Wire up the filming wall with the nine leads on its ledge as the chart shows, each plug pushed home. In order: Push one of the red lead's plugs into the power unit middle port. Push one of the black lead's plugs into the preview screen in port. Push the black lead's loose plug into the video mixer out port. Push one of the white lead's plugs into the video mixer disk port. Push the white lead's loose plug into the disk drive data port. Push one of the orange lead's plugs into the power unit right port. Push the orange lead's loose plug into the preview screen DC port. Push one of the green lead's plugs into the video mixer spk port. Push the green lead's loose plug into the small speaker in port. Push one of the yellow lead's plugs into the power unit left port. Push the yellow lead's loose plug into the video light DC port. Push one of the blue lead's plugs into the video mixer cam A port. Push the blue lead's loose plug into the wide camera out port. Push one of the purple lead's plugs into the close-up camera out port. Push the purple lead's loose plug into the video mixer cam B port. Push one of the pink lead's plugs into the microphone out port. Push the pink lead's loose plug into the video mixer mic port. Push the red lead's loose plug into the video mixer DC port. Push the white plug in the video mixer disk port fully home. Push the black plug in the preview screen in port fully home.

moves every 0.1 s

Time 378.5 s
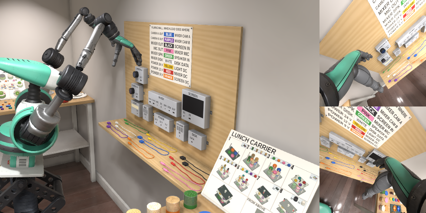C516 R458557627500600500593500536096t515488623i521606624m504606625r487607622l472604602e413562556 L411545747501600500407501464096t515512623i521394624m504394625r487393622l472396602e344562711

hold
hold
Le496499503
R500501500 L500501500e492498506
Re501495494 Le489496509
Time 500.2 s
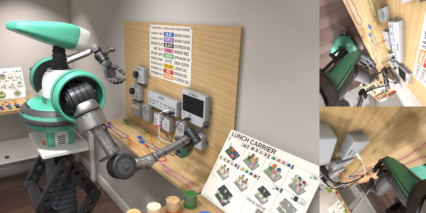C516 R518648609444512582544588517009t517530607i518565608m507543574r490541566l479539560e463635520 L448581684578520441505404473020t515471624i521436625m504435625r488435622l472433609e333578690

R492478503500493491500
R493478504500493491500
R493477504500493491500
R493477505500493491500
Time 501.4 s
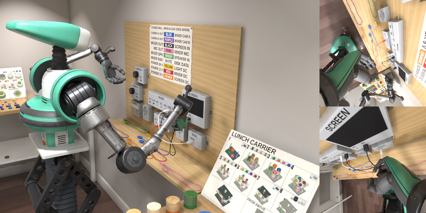C516 R509621613435538566569565531009t517530607i518565608m507543574r490541566l479539560e472629519 L448581684578520441505404473020t515471624i521436625m504435625r488435622l472433609e333578690

hold
R500499500500499500500
hold
hold
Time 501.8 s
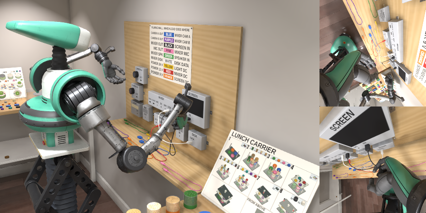C516 R509621613434538565569565532009t517530607i518565608m507543574r490541566l479539560e472629520 L448581684578520441505404473020t515471624i521436625m504435625r488435622l472433609e333578690

hold
B500503500
B500509500
B500516500
B500522500
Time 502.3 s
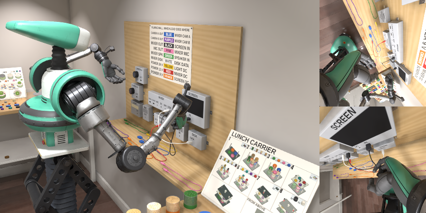C516 R508621615434538565569565532009t517530607i518565608m507543574r490541566l479539560e470629523 L446581686578521441505404473020t515471624i521436625m504435625r488435622l472433609e331578693

B500529501
B500535501
B501540500
B501545500
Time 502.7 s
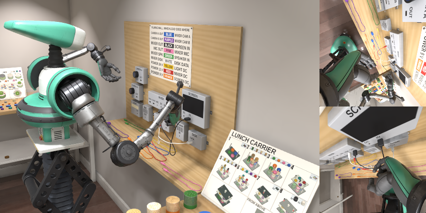C516 R500621628434538565569565532009t517530607i518565608m507543574r490541566l479539560e463629535 L438581699578520441505404473020t515471624i521436625m504435625r488435622l472433609e324578705

B500549501
B500552501
B501555501
B501557501
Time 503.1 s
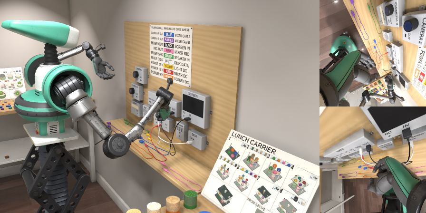C516 R490621644434538565569565532009t517530607i518565608m507543574r490541566l479539560e452629554 L429581715578520441505404473020t515471624i521436625m504435625r488435622l472433609e312578724

B500558501
B500558500
B500557500
B501556501
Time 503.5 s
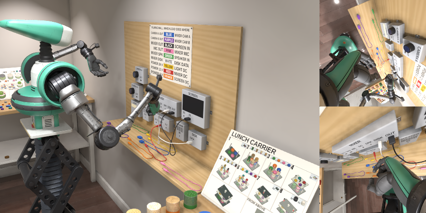C516 R476621668434538565569565532009t517530607i518565608m507543574r490541566l479539560e439629575 L414582739578520441505404473020t515471624i521436625m504435625r488435622l472433609e300578744

B501554501
B500550501
B500546501
B500542501
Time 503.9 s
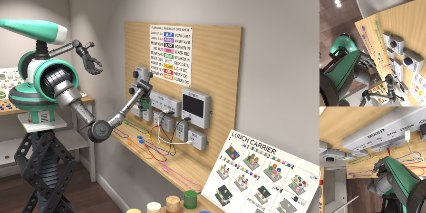C516 R464621688434538564569565532009t517530607i518565608m507543574r490541566l479539560e428629593 L402582758579520442505404474020t515471624i521436625m504435625r488435622l472433609e288578762

B500537500
B500531500
B501526500
B501519500
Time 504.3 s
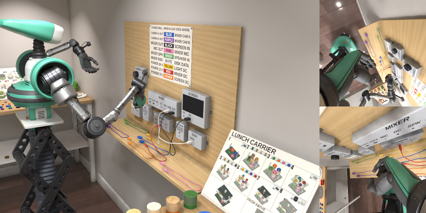C516 R457621698434538564569565532009t517530607i518565608m507543574r490541566l479539560e421629605 L395582769579520442505404474020t515471624i521436625m504435625r488435622l472433609e281578774

B500512500
hold
hold
hold
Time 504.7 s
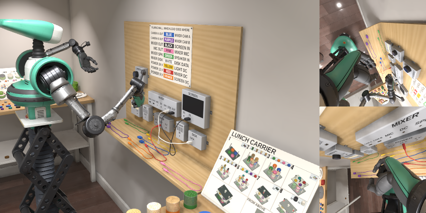C516 R455621702434538564569565532009t517530607i518565608m507543574r490541566l479539560e420629608 L393582772579520442505404474020t515471624i521436625m504435625r488435622l472433609e279578777

hold
hold
hold
hold
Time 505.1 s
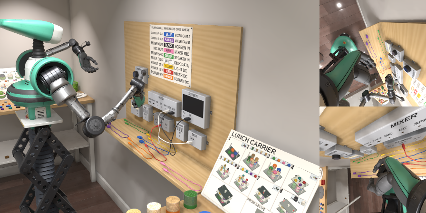C516 R456621702434538564569565532009t517530607i518565608m507543574r490541566l479539560e420629608 L394582772579520442505404473020t515471624i521436625m504435625r488435622l472433609e279578777

hold
hold
R498511500500498495500
R495524501499495490500
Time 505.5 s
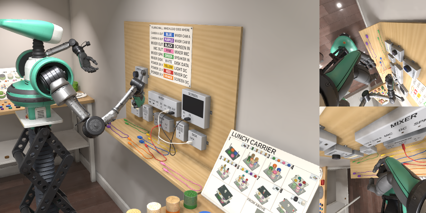C516 R455622701434540564570563533009t517530607i518565608m507543574r490541566l479539560e419629607 L394581772579520442505404473020t515471624i521436625m504435625r488435622l472433609e279578777

R493533501498493487500
R493537501498493485500
R492540501499493483500
R492541501499493482500
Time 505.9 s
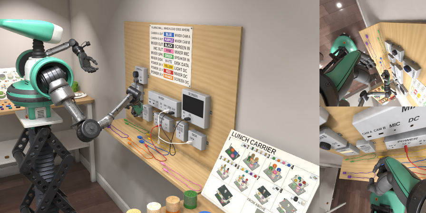C516 R452638702438555556578548540009t517530607i518565608m507543574r490541566l479539560e414632602 L394582772579520442505404473020t515471624i521436625m504435625r488435622l472433609e279578777

R492541501498494483500
R492540501498495483500
R492539501498495483500
R493538501498496483500
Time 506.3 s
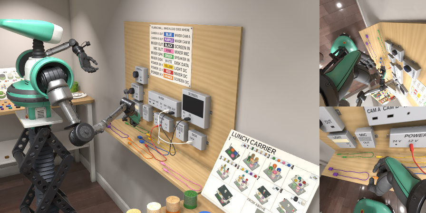C516 R450656702449570550584528546009t517530607i518565608m507543574r490541566l479539560e407635597 L394581772579520442505404473020t515471624i521436625m504435625r488435622l472433609e279578777

R495536501498497484500
R497533502498497485500
R500530502499497487500
R502528502499498488500
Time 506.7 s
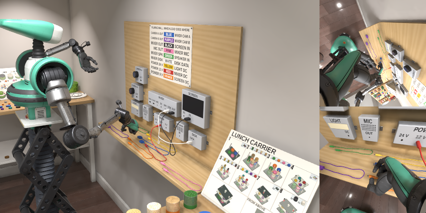C516 R449671702463581546586511550009t517530607i518565608m507543574r490541566l479539560e401636595 L394581772579520442505404473020t515471624i521436625m504435625r488435622l472433609e279578777

R502525502499499489500
R502521501499499491500
R501512500
R501504500500500498500
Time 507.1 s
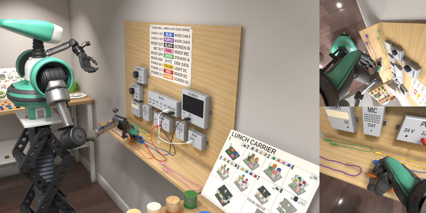C516 R450680703472585545585501552009t517530607i518565608m507543574r490541566l479539560e399638596 L394581772579520442505404473020t515471624i521436625m504435625r488435622l472433609e279578777

hold
hold
R503506503
R505513505500501500500
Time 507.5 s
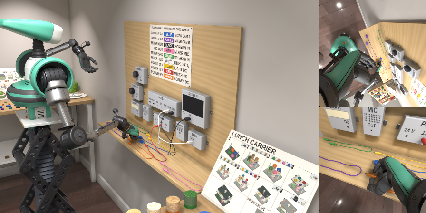C516 R451681703473585545586500552009t517530607i518565608m507543574r490541566l479539560e399638596 L394581772579520442505404473020t515471624i521436625m504435625r488435622l472433609e279578777

R504514504
R502512501
hold
hold
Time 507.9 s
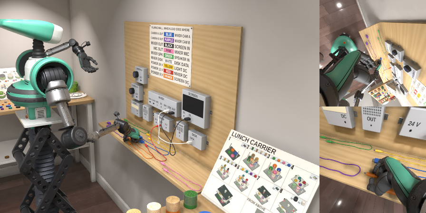C516 R452685704473585545586500551009t518530606i518564608m507543574r490541566l479539560e399639598 L394581772579520442505404473020t515471624i521436625m504435625r488435622l472433609e279578777

hold
Rt499499500
Rt499502500i500497500
R500503500t499504500i500495500
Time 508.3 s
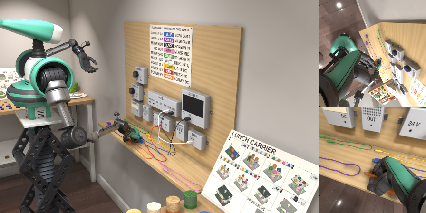C516 R452685704473585545586500551009t518530606i518564608m507543574r490541566l479539560e399639598 L394581772579520442505404473020t515471624i521436625m504435625r488435622l472433609e279578777

R499504500i500495500
R499504499t499503500i500495500
Rt499502500i500495500
Rt499502500i500495500
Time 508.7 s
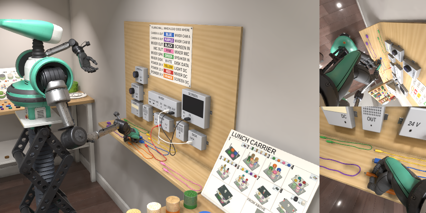C516 R452685705474585546586499551002t518534606i518559608m507543574r490541566l479539560e398639598 L393581772579520442505404473020t515471624i521436625m504435625r488435622l472433609e279578777

Rt500502499i501496498
Rt501512493i503487492m500500498r500500498l500500498
R499502499t502521487i504480486m500500497r500500497
R499493499t502523486i505479485m500500497l501500497
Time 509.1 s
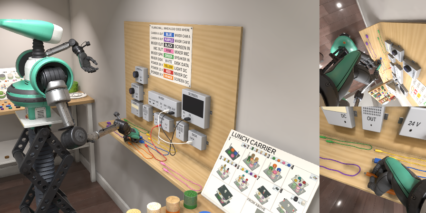C516 R452685705473585545586500551000t518535605i519556607m507543572r490541564l479539558e398639598 L394582772579520442505404473020t515471624i521436625m504435625r488435622l472433609e279578777

R499482500m500500497r500500497
R500472500t502521487i504480486m500500497r500500497l501501497
R500470500t502517490i504483489m500500497
R500480500t501513493i503487492m500500497r500500497l500500498
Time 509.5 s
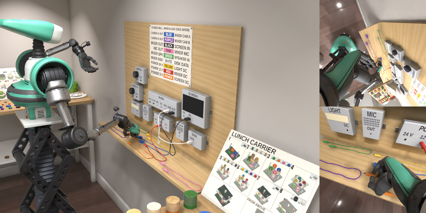C516 R452676704473585545586500551000t518535606i519556608m507543568r491541561l479540555e400638597 L394581772579520442505404473020t515471624i521436625m504435625r488435622l472433609e279578777

Rt500510494i502489493m500500497l500500498
Rm500500497r499501497l500500498
Rm500500497l500501498
Rt502511494m500501498r500501498l500501498
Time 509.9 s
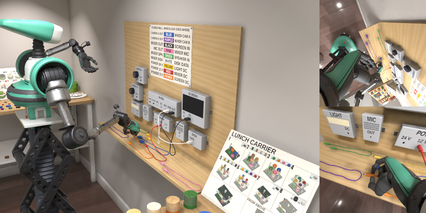C516 R452674704473585545586500551000t517535606i522556608m507543565r490541558l479540553e400638597 L394581772579520442505404473020t515471624i521436625m504435625r488435622l472433609e279578777

Rr500501498
R500499499500501500500
R504497496499505501500
R507496492499511503500
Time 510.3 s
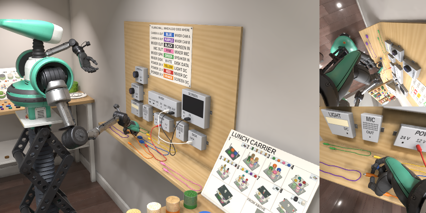C516 R452674704474585545587501549000t517535606i522556608m507544563r490542556l479541551e399638597 L394581772579520442505404473020t515471624i521436625m504435625r488435622l472433609e279578777

R509494488499515503500
R511494486498518504500t503513493i499489493m500501500r500501500l500501500
R512492486499519504500
R512493486499519504500t504515491i501487491
